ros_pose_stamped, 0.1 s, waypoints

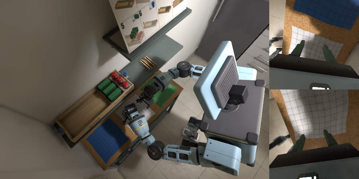R 574 39 799, 9 18 -98, 94 -34 2, 64. L 637 207 791, 8 15 -99, 96 -27 4, 64. Base. Camera 415 452 1978, 22 -38 -90, -90 -43 -4
right_pose: {position: {x: 0.5743, y: 0.0387, z: 0.7987}, orientation: {x: -0.815, y: -0.571, z: -0.090, w: 0.048}}
right_gripper: {position: 0.0636}
left_pose: {position: {x: 0.6374, y: 0.2073, z: 0.7912}, orientation: {x: -0.794, y: -0.601, z: -0.078, w: 0.035}}
left_gripper: {position: 0.0635}
base: {forward: 0.0000, left: 0.0000, turn_left: 0.000}

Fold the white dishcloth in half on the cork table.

right_pose: {position: {x: 0.5843, y: 0.0344, z: 0.7807}, orientation: {x: -0.816, y: -0.569, z: -0.086, w: 0.056}}
left_pose: {position: {x: 0.6442, y: 0.2045, z: 0.7821}, orientation: {x: -0.809, y: -0.579, z: -0.085, w: 0.053}}
base: {forward: -0.0005, left: -0.0004, turn_left: 0.000}
